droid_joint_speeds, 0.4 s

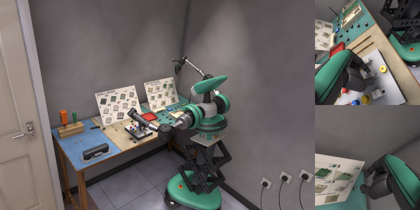R joints 130 25 -86 50 70 -95 49, 673 -238 345, 2 1 -100, 87 -49 1, 11, tips 15 29 125, 15 65 126, 6 43 74, -10 40 66, -22 39 59. L joints 111 103 -97 99 125 -93 -88, 346 459 54, 0 0 -100, -5 100 0, 3, tips 15 -35 125, 16 -59 126, 7 -45 64, -10 -43 57, -22 -41 52. Torso joints 190. Base. Camera -818 1413 1065, 65 -61 -45, -65 -75 8

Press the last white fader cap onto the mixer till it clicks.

[0.00, 0.00, 0.00, 0.00, 0.00, 0.00, 0.00, 0.88, 0.000, 0.000, 0.000, 0.000, 0.000, 0.000, 0.000, 0.000, 0.000, 0.000, 0.000, 0.000, 0.000, 0.000, 0.000, 0.00, -0.01, 0.01, -0.01, 0.00, -0.01, 0.01, 1.00, 0.001, 0.003, 0.000, 0.000, 0.000, 0.000, 0.000, 0.003, 0.005, 0.000, 0.003, 0.004, 0.000, 0.000, 0.000, 0.000, 0.000, 0.000, 0.000]
